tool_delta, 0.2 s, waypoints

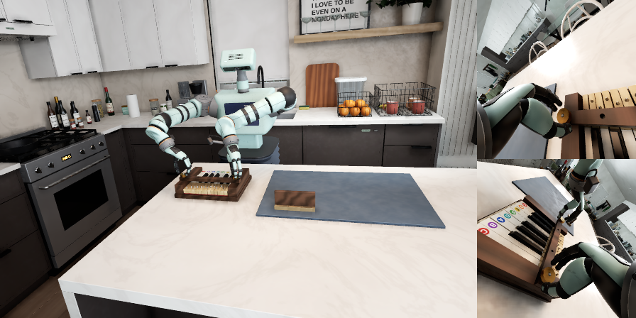R -269 446 1183, 0 100 0, 86 0 -51, 34, tips 13 16 104, 20 63 105, 6 63 105. L -49 447 1123, -1 100 0, -37 0 93, 34, tips 13 -16 105, 20 -63 105, 5 -62 105. Base. Camera 1450, -3 33 95, 100 8 0

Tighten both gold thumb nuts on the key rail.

R501500507500500500501t500500500m500500500 L499500505500500500501t500500500i500500500m500500500 B500500500
